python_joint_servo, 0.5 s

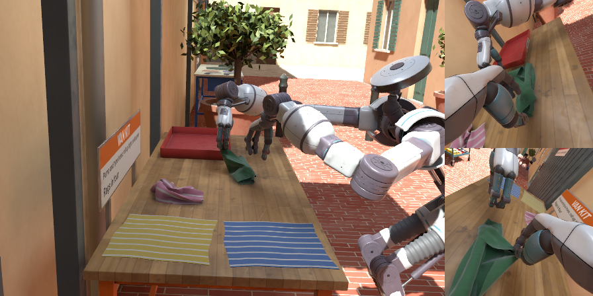R joints 123 24 -69 70 103 -76 -38, 882 10 971, 1 3 -100, 15 99 3, 0, tips 21 56 150, 30 67 154, 5 69 153. L joints 116 53 -60 106 94 -74 -8, 742 159 986, 2 -2 -100, -51 86 -3, 54, tips 21 -21 153, 30 -95 155, 5 -95 155. Torso joints 271. Base. Camera 881 1900 1459, 0 -97 -26, -100 -2 4
right.servo_j([2.150, 0.425, -1.201, 1.215, 1.801, -1.330, -0.655])
right.gripper.move(0.000)
right.move_thumb(0.021, 0.056, 0.150)
right.move_index(0.030, 0.067, 0.154)
right.move_middle(0.005, 0.069, 0.153)
left.servo_j([2.022, 0.917, -1.047, 1.851, 1.644, -1.286, -0.136])
left.gripper.move(0.054)
left.move_thumb(0.021, -0.021, 0.153)
left.move_index(0.030, -0.095, 0.155)
left.move_middle(0.005, -0.095, 0.155)
torso.move(0.271)
base.move(0.000, 0.000, 0.000)

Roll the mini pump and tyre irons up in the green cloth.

right.servo_j([2.149, 0.423, -1.201, 1.209, 1.795, -1.325, -0.657])
right.move_thumb(0.024, 0.073, 0.143)
right.move_index(0.029, 0.053, 0.147)
right.move_middle(0.006, 0.062, 0.150)
left.servo_j([2.024, 0.917, -1.046, 1.849, 1.646, -1.289, -0.137])
left.move_middle(0.006, -0.095, 0.155)
